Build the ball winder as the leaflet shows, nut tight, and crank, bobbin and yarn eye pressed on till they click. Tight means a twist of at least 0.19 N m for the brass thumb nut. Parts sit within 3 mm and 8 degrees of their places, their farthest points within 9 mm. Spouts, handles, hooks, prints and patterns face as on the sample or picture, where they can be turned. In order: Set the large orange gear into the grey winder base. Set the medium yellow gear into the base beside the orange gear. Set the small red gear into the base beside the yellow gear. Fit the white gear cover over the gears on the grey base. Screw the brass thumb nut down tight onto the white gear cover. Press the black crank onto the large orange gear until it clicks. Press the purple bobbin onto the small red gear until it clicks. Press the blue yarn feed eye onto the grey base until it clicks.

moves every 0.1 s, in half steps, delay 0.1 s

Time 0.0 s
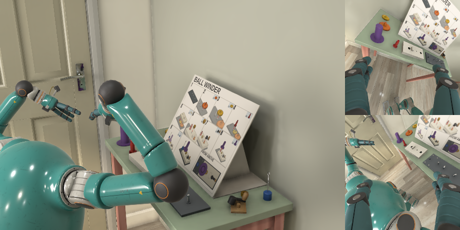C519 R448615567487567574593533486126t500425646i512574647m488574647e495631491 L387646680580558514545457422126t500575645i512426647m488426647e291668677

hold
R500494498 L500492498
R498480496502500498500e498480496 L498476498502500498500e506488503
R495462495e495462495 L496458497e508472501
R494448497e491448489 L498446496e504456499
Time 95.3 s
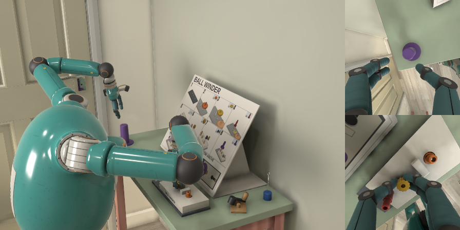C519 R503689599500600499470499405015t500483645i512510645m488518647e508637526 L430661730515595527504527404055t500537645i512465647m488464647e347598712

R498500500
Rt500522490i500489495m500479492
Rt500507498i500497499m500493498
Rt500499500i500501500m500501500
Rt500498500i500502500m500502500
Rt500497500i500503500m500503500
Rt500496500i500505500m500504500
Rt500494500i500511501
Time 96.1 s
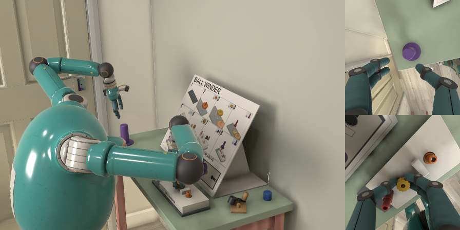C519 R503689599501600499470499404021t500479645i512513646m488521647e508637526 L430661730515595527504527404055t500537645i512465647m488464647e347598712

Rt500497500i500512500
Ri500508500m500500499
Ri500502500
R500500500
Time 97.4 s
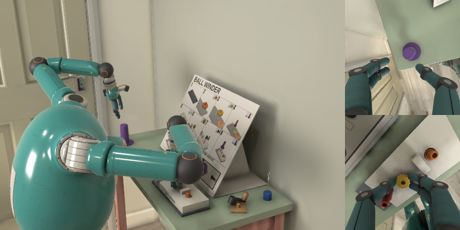C519 R501689600501600499472499404023t500479645i512520646m488519646e508637527 L430660730515595527504527404055t500537645i512465647m488464647e347598712

Rt500504500i500501500m500496500
Rt500499500m500496500
Rt500499500i500501500m500496500
Rt500508498i500494499m500495499
Rt500520493i500485496m500487495
R500500500t500519492i500485495m500487494
Rt500520490i500485494m500485493
Rt500521490i500483494m500485494
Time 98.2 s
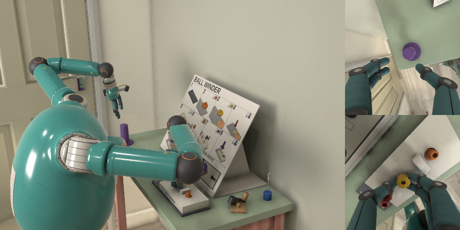C519 R501689600501600499472499404017t500483645i512519646m488515646e508637527 L430661731515595527504527404055t500537645i512465647m488464647e347598712

Rm500485494
Rt500522489i500482493m500484493
Rt500525487i500480492m500482492
Rt500528485i500478491m500480491
Rt500529484i500476490m500479490
R500498498500502500500
R500498500500510500500
R500498500500516500500
R500498500500520500500
R500498498500520500500
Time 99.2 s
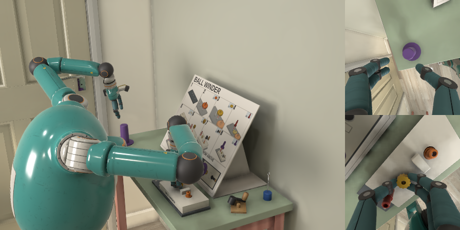C519 R501689600500600499464499407017t500483645i512519646m488514645e508637527 L430660730515595527504527404055t500537645i512465647m488464647e347598712

R500498498500516500500
R502498498500510500500
R502498498500508500500
R502498498502508500500
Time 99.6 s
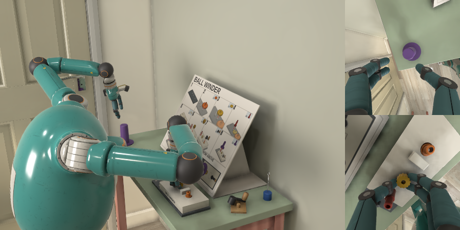C519 R501689600500600499456499410016t500483645i512519646m488514645e508638527 L430661731515595527504527404055t500537645i512465647m488464647e347598712

R500500500500500500500
hold
Ri500476489m500481491
hold
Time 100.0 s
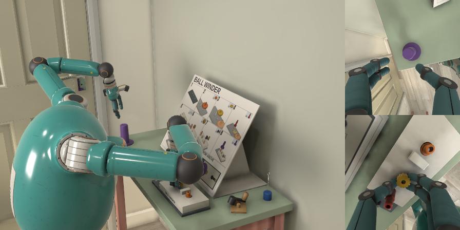C519 R501689600500600499456499410016t500483644i512519646m488513645e508638527 L430660730515595527504527404055t500537645i512465647m488464647e347598712

hold
Rt500526487i500477491m500483493
R500498498t500512495i500489496m500492497
Rt500499500i500501500m500501500
Rt500499500i500502500m500502500
R500496500t500498500i500503500m500503500
R502494500t500497500i500504500m500503500
R502480500t500494500i500505500m500508500
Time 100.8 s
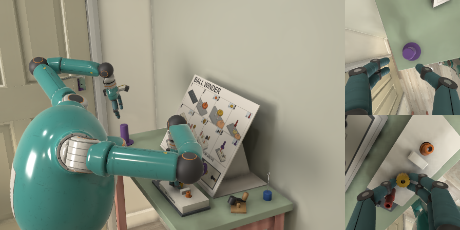C519 R501689600500600499456499410024t500479645i512522646m488517645e508637527 L430661730515595527504527404055t500537645i512465647m488464647e347598712

R503468494500500502500t500494500i500503500m500508501
R512466468499498506500t500496500
R522474439497496510500t500497500i500502500m500505501
R533482415498496514500
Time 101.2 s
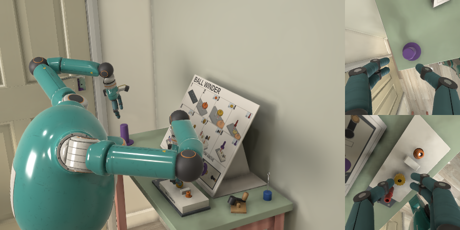C519 R503682593496600498457497410035t500473645i512526646m488524646e507634521 L430661731515595527504527404055t500537645i512465647m488464647e347598712

R542488406496496517500
R550490407496496517500
R555492412496494517500
R564496419496494517500e481472462
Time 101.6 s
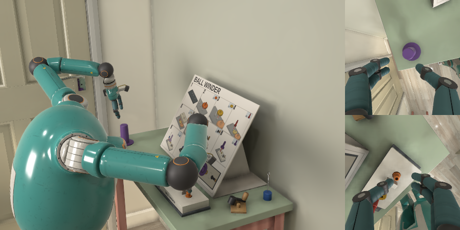C519 R512680576486599496460490409037t500472645i512527646m488526647e502632508 L430660730515595527504527404055t500537645i512465647m488464647e347598712

R575498428496496517500e492472483
R586500450496496517500e508480515
R594506478496494517500e525480551
R593504514498494514500e535480584
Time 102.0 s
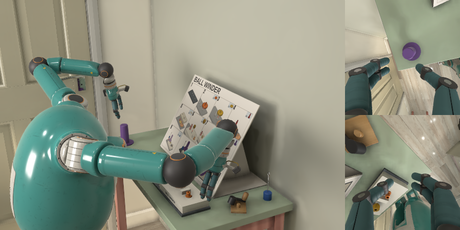C519 R531680562472596492466482408038t500472645i512527646m488526647e502626508 L430660730515595527504527404055t500537645i512465647m488464647e347598712

R582504542498496512500e537486610
R568506556498496512500e532494625
R556504561497496510500e523496632
R542508557497496508500e512502623
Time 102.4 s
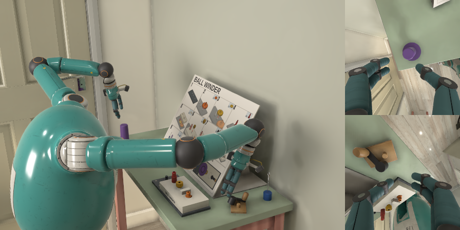C519 R547681572462592490470478407038t500472645i512527646m488526647e509625534 L430661730515595527504527404055t500537645i512465647m488464647e347598712

R528502545499498504500e503508602
R516500526498498502500e497508567
R506502511
R500504502500500500500
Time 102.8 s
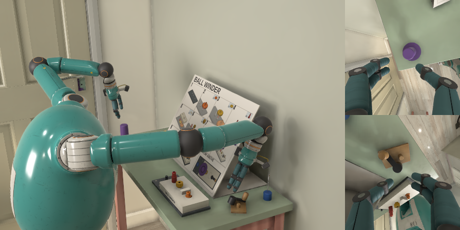C519 R551682578460591488472476407038t500472645i512527646m488526647e509626550 L430661731515595527504527404055t500537645i512465647m488464647e347598712

hold
hold
R500506502
R502516500500500498500
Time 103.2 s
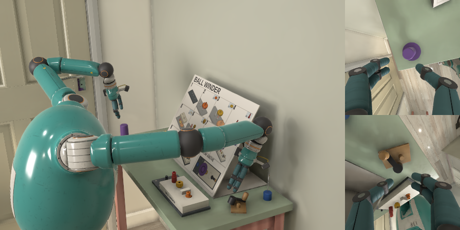C519 R551682578460591489472476407038t500472645i512527646m488526647e509626549 L430660730515595527504527404055t500537645i512465647m488464647e347598712

R502526500
R502532500502500498500
R500538500
R500538500
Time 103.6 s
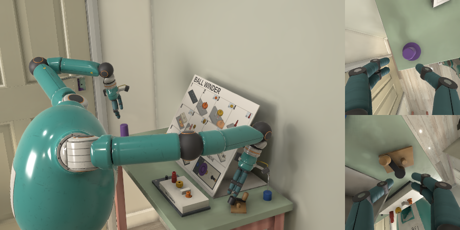C519 R551688578461591489472477407038t500472645i512527646m488526647e509629548 L430661730515595527504527404055t500537645i512465647m488464647e347598712

R500532500
R500522500m500499500
R500512500t500504500i500495500m500495500
R500506500
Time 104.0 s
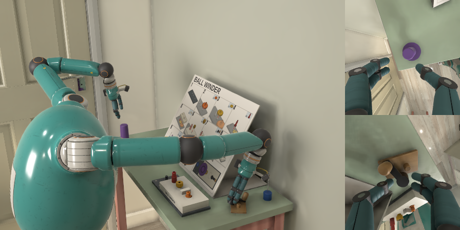C519 R551694578461592489472477407036t500473645i512526646m488525647e509632549 L430660730515595527504527404055t500537645i512465647m488464647e347598712

R500504500t500504500m500495500
Rt500504500i500495500m500495500
Rt500504500m500495500
Rt500504500i500496500m500495500
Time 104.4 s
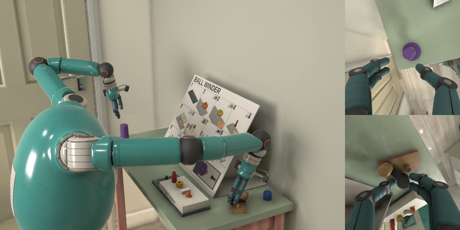C519 R551694578461592489472477407024t500478645i512520646m488519647e509632549 L430660730515595527504527404055t500537645i512465647m488464647e347598712

Rt500504500i500496500m500495500
Rt500499500i500496500m500500499
Ri500495500m500500499
Rt500502500i500499500m500497500
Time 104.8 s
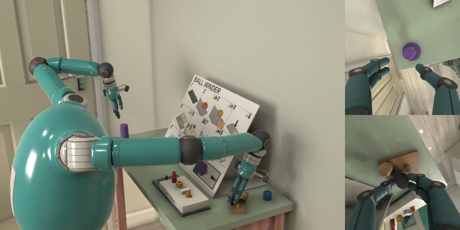C519 R551694578461592489472477407022t500478645i512517647m488518646e509632549 L430660730515595527504527404055t500537645i512465647m488464647e347598712

Rt500513496i500494497m500490497
R500492500t500517494i500491496m500487496
R500478500t500518493i500488496m500486495
R500464500498504498500t500518492i500487495m500484494
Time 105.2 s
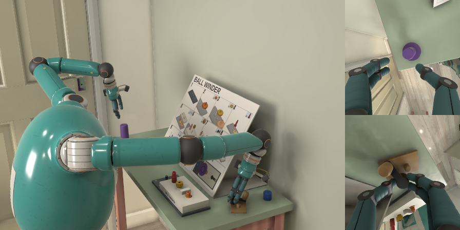C519 R551693578461591489472477407018t500481645i512516646m488517647e509632549 L430661730515595527504527404055t500537645i512465647m488464647e347598712

R498456500496510497500t500519492
R496450501493518493500i500486495m500483494
R492448499493526489500t500519492m500483493
R486448502490532487500t500520491i500486494m500482493
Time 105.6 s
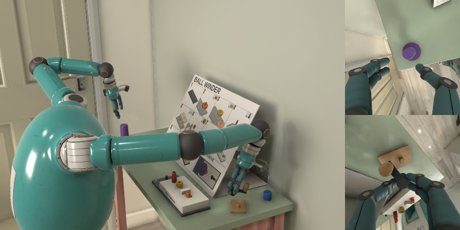C519 R551683578464593490462475411018t500481645i512516646m488516647e509627545 L430661731515595527504527404055t500537645i512465647m488464647e347598712

R480450501490534487500i500485494
R474454501490534487500t500521491
R466458502492534487500m500481492
R460464503492534487500t500522490i500484494
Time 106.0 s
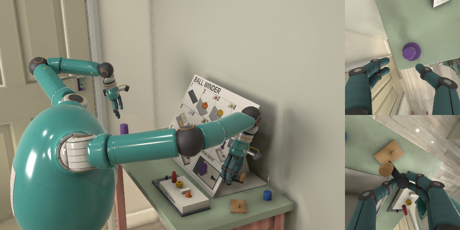C519 R545672579472596492436475427017t500482645i512516646m488516647e508617532 L430661731515595527504527404055t500537645i512465647m488464647e347598712

R456468504492534487500m500480492
R454476504494534489500i500484493
R450482504496536488500
R448492505496536488500t500523489i500483493m500479491
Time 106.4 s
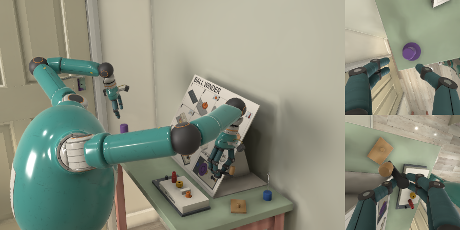C519 R535666580479598494417480447017t500482645i512515646m488516647e505611522 L430661731515595527504527404055t500537645i512465647m488464647e347598712

R448498505494536489500t500524489
R448504503496536488500t500524488e484480470
R448510503499536490500i500482492m500478490
R450516502499536490500
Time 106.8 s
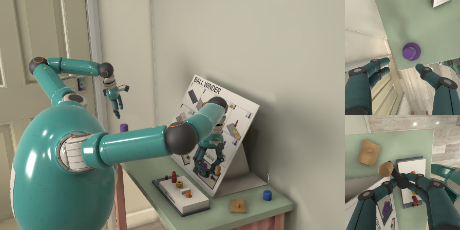C519 R523667581487599497405487472017t500482645i512515646m488516647e501607514 L430660731515595527504527404055t500537645i512465647m488464647e347597712

R452526504499536490500
R456530506499536490500
R462536503501536490500
R468538502501532490500
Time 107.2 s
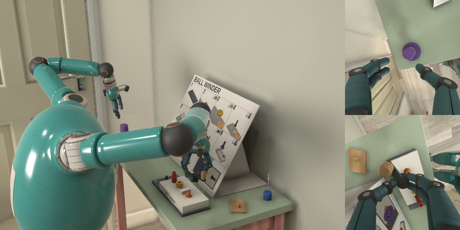C519 R515672582493600499400493495017t500482645i512515646m488516647e500607511 L430661730515595527504527404055t500537645i512465647m488464647e347597712

R474536501501530492500
R482530502501524494500
R490522501501518496500
R494514501500510498500
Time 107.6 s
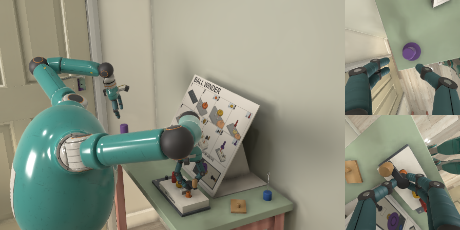C519 R509680582499600500401498516017t500482645i512515646m488516647e500609509 L430660730515595527504527404055t500537645i512465647m488464647e347597712

R498506500500504498500
hold
hold
hold
R502504498502496500500
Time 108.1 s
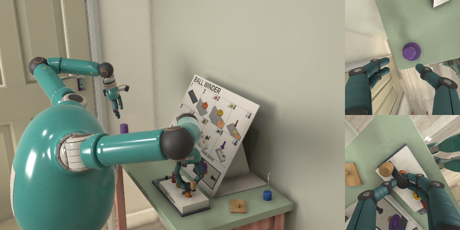C519 R509681582499600500402499518017t500482645i512515646m488516647e500609509 L430660730515595527504527404055t500537645i512465647m488464647e347597712

R502506498506494499500
R502508498506494497500
R502508500506494497500
R500510500
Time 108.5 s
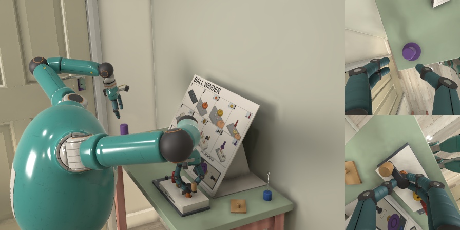C519 R510683582501600504401500513017t500482645i512515646m488516647e499610507 L430660730515595527504527404055t500537645i512465647m488464647e347597712

R500510500
R500510500
R500508500
R500510500
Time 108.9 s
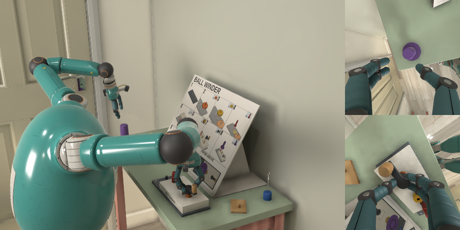C519 R509684582501600505401500513017t500482645i512515646m488516646e499611507 L430660730515595527504527404055t500537645i512465647m488464647e347597712

R502510500
hold
hold
Rt500523490i500483493
Rt500511496i500492497m500489496
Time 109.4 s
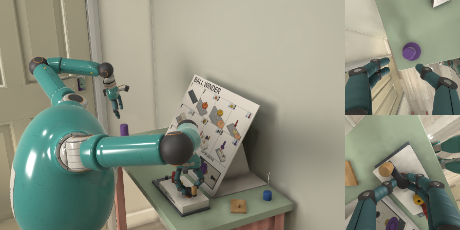C519 R509686582500600505401500513017t500482645i512515646m488516646e500612507 L430660730515595527504527404055t500537645i512465647m488464647e347597712

Rt500499500i500500501m500500501
Rt500499500i500501500m500502500
Rt500498500i500502500m500502500
Rt500497499i500503499m500503499
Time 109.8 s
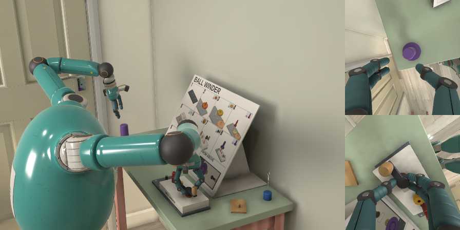C519 R509686582501600505401500513021t500480645i512517647m488518647e500612507 L430660730515595527504527404055t500537645i512465647m488464647e347597712

Ri500503499m500503499
Rt500498500i500503500
Ri500503500m500503500
R498498500
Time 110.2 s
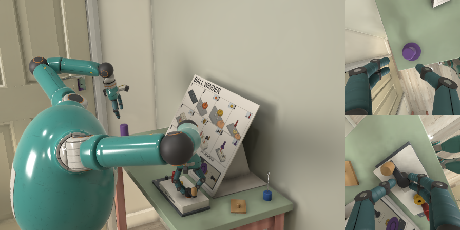C519 R510686582501600505401500513027t500477644i512520646m488521646e500612507 L430660730515595527504527404055t500537645i512465647m488464647e347597712

R500492500i500502500
R500488500t500499500
R500488500498500500500t500503501i500497501m500496501
R500488500492500501500
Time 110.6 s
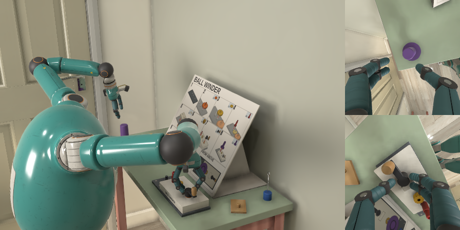C519 R509684582501600505401500513029t500476645i512523646m488523646e499611507 L430660730515595527504527404055t500537645i512465647m488464647e347597712

R500490502490500501500t500504500i500496500m500495500
Rt500505500i500495500m500494500
Rt500505500i500495500m500494500
R500504498t500505500i500495500m500494500e500494502
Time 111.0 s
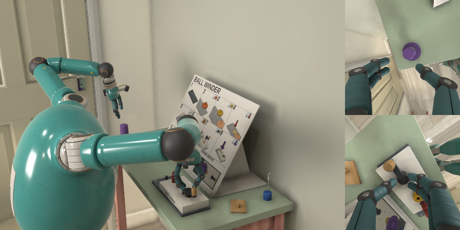C519 R509682582500600500401500513019t500481645i512518647m488517647e500610509 L430661731515595527504527404055t500537645i512465647m488464647e347597712

R500508500t500505500i500495500m500494499
R500510500t500505500i500495500m500498499
R502512500t500505500i500495500
R502516498t500506500i500499500
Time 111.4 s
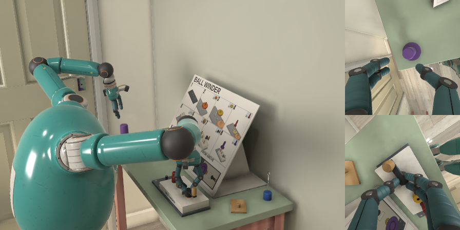C519 R509683582500600500401500513011t500486646i512513647m488514647e500609510 L430660731515595527504527404055t500537645i512465647m488464647e347598712

R500518498t500506499
R500524498t500507499i500499499m500499499
R500526498t500507499
R498530498m500499499
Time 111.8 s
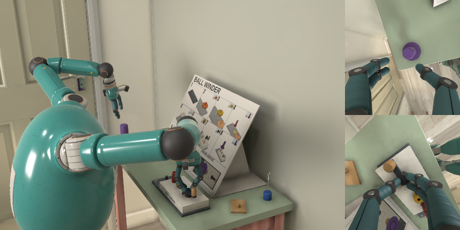C519 R510683582501600500401501513011t500488646i512515647m488516647e500610510 L430661730515595527504527404055t500537645i512465647m488464647e347598712

R498534498t500504498i500495498m500496499
R496538499t500516492i500485495m500486496
R502500500500500500500t500526485i500476490m500477491
Rt500531481i500472488m500474489 L504500501
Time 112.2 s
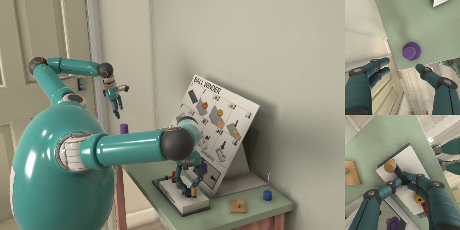C519 R510684582501600500401501513008t500491644i512516647m488517646e500610510 L430661730514595527504527404055t500537645i512465647m488464647e347598712

Rm500475488
Rt500529481i500473487
hold
hold
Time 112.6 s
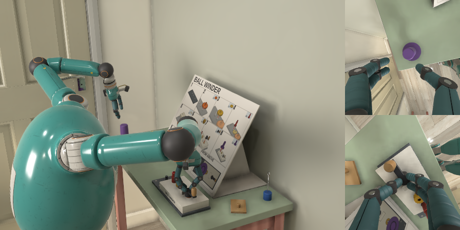C519 R510683582501600500401501513008t500491645i512516647m488517647e500610509 L430661731515595527504527404055t500537645i512465647m488464647e347598712

R504480501t500527483i500475488m500476489
R504462501t500515491i500484493m500484494
R502468500t500499499i500495498m500495499
Rt500492501i500500499m500499500
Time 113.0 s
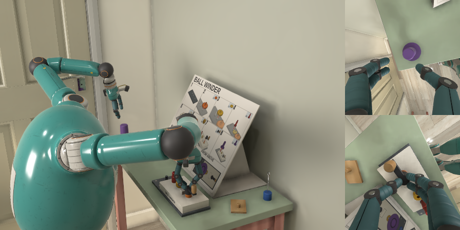C519 R510680582501600500401501513008t500491645i512515647m488517647e500608509 L430661731515595527504527404055t500537645i512465647m488464647e347598712

R500496500
Ri500506502
hold
hold
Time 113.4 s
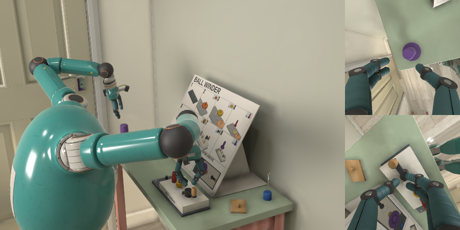C519 R510678582502600500401502513013t500485645i512515646m488515647e500607509 L430661731515595527504527404055t500537645i512465647m488464647e347598712

R500482500t500499500 L506502501493502495500
R500460500 L512508502487502490500
R501444496500506498500 L515524504480504486500
R503440490501512496500t500496500i500504500m500504500 L515540506476504483500
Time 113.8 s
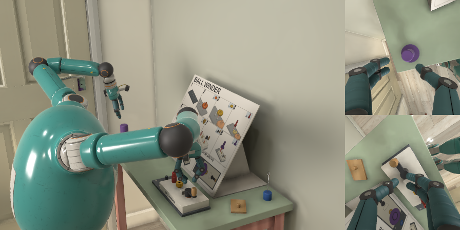C519 R510672582502600500401502514015t500483646i512516647m488515647e498604508 L432662731520596520504520402055t500537645i512465647m488464647e346598711

R506450471501520492500t500488500i500512500m500513500 L511542507478504483500
R512462454502528488500t500487500i500514500m500514500 L505536505482504484500
R515474442504532485500t500490500e459482447 L502526502486502488500
R516482437504532485500 L502516502491502491500
